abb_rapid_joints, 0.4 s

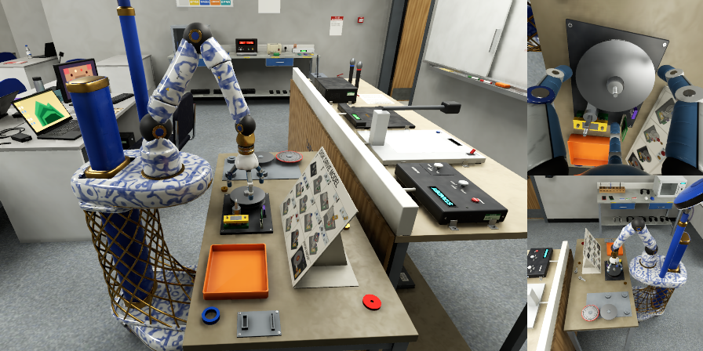R joints -38 26 -32 136 34 25 -14, 374 48 894, 0 0 -100, 99 -15 0, 131, tips 0 -74 147, 64 37 147, -63 36 147. Torso joints 577. Base. Camera 593 -992 1512, -13 87 -47, 99 15 0
MoveAbsJ [-37.5,26.4,-32.0,135.6,33.5,25.1,-13.9], vmax, fine, tool0;
g_MoveTo 131.1;
Set_thumb [0.0,-73.9,146.9];
Set_index [63.8,36.6,147.2];
Set_middle [-63.4,36.4,147.1];
Set_torso [577.1];
Set_base [0.0,0.0,0.0];

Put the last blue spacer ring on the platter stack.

MoveAbsJ [-24.8,25.0,-36.2,134.0,31.4,28.7,-26.8], vmax, fine, tool0;
g_MoveTo 101.7;
Set_thumb [0.0,-62.8,146.8];
Set_index [47.8,27.8,146.5];
Set_middle [-47.4,27.6,146.5];
Set_base [0.0,0.1,0.0];
